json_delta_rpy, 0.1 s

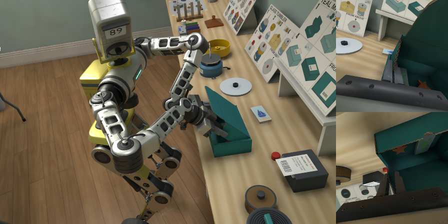R 474 -153 121, 68 20 -70, -24 97 5, 16. L 429 40 97, 92 32 -24, 34 -94 5, 2. Base. Camera 548 -980 889, -26 75 -61, 97 22 -14

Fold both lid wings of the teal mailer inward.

{"right": {"grip": 0.14}, "left": {"grip": 0.00}}
